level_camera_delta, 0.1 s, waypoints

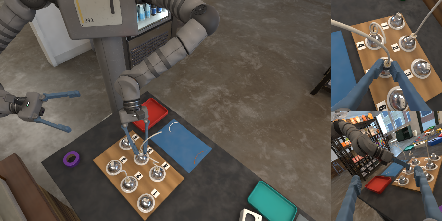R -312 577 450, 100 7 -4, -5 25 -97, 124. L -69 693 363, 17 78 -61, -96 0 -27, 16. Camera 756, 3 78 63, 100 -4 0

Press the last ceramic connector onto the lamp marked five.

R500500500 L499504500501495500485
